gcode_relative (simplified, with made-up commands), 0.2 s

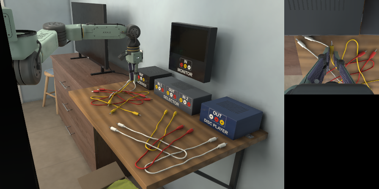R 789 213 64, 6 -1 -100, -6 -100 0, 11. Base. Camera 148 -783 458, 53 76 -38, 83 -56 2

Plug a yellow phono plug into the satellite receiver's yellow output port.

G91 G1 X1.2 Y0.2 Z-3.5 A0.0 B0.0 C0.0 S0.0
